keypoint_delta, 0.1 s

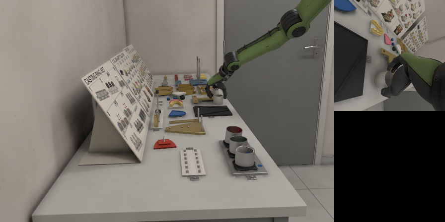R 236 364 1451, 24 91 33, -81 0 58, 58, tips 15 10 124, 24 83 125, 6 84 125, -10 40 66. Base. Camera 406, -1 28 96, 100 4 0

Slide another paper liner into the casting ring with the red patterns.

R501499500495500503504501497t500505500i500495500m500495500r500500499 B500500500
